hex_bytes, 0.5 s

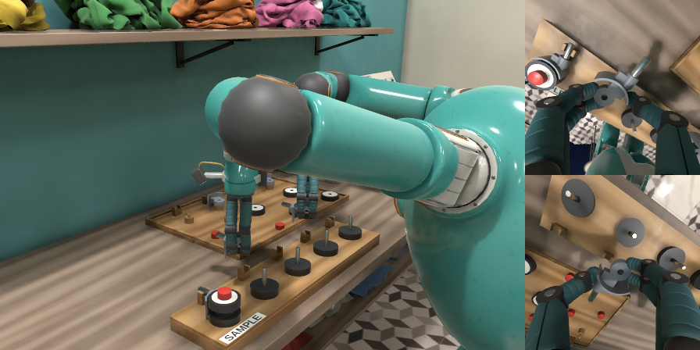R 93 361 934, 0 100 0, -9 0 -100, 33, tips 0 -25 145, 12 25 146, -12 25 146. L -33 362 777, 0 100 0, 10 0 100, 33, tips 0 25 145, 12 -26 147, -12 -25 146. Base. Camera 468, 0 30 95, 100 -1 0

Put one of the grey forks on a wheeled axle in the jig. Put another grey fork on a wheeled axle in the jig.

800800800800800800DB2800800800800800800800800800800800800800800800DAC80080080080080080080080080067381D806
